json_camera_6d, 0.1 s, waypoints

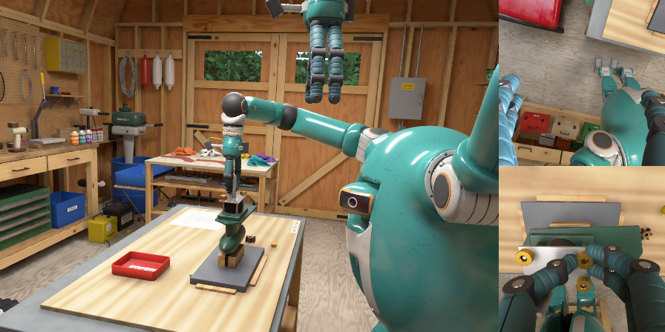R -54 60 1047, -5 99 16, 16 -15 98, 7, tips 0 -12 145, 12 12 146, -12 12 146. L 100 -107 532, -5 98 17, 4 -17 98, 126, tips 0 75 145, 12 -74 147, -12 -74 147. Base. Camera 485, 5 -98 -17
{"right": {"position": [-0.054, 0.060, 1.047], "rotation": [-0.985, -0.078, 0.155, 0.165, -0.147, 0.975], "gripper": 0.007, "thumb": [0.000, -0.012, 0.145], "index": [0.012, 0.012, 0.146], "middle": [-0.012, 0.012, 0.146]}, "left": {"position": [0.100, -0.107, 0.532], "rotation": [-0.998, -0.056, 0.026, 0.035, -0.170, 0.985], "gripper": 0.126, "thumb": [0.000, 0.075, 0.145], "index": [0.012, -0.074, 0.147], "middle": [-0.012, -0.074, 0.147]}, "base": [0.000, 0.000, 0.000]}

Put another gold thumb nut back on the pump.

{"right": {"position": [-0.055, 0.063, 1.048], "rotation": [-0.978, -0.085, 0.188, 0.199, -0.145, 0.969], "gripper": 0.000, "thumb": [0.000, -0.002, 0.140], "index": [0.012, 0.003, 0.143], "middle": [-0.012, 0.005, 0.143]}, "left": {"position": [0.100, -0.107, 0.532], "rotation": [-0.998, -0.054, 0.027, 0.036, -0.170, 0.985], "gripper": 0.126, "thumb": [0.000, 0.075, 0.145], "index": [0.012, -0.074, 0.147], "middle": [-0.012, -0.074, 0.147]}, "base": [0.000, 0.000, 0.000]}
